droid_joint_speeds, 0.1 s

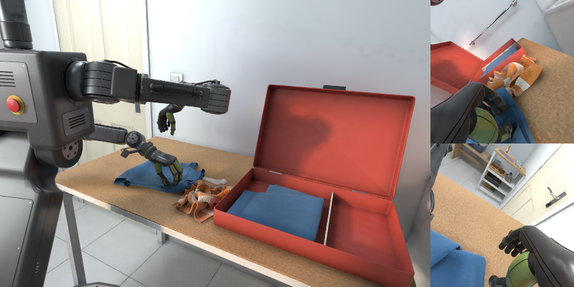R joints 71 65 -76 103 98 -55 -29, 470 -244 172, 0 0 -100, 49 87 0, 49, tips 14 15 124, 21 79 125, 4 79 125, -13 79 122, -27 82 110. L joints 48 -15 -92 68 75 -29 -32, 252 -332 32, -7 -35 -94, 19 92 -35, 21, tips 16 -30 123, 21 -65 125, 4 -66 125, -13 -64 122, -28 -66 109. Torso joints 467. Base. Camera -595 -616 501, 94 13 -33, 15 -99 4

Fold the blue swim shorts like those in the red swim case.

[0.00, -0.01, 0.00, 0.00, -0.01, 0.00, 0.01, 0.48, 0.000, 0.000, 0.000, 0.000, 0.000, 0.000, 0.000, 0.000, 0.000, 0.000, 0.000, 0.000, 0.000, 0.000, 0.000, 0.23, 0.12, 0.09, 0.48, -0.33, -0.22, 0.62, 0.80, -0.003, 0.054, 0.010, 0.000, -0.047, -0.001, 0.000, -0.031, -0.001, 0.000, -0.037, 0.000, 0.000, -0.032, 0.000, 0.000, 0.000, 0.000, 0.00]
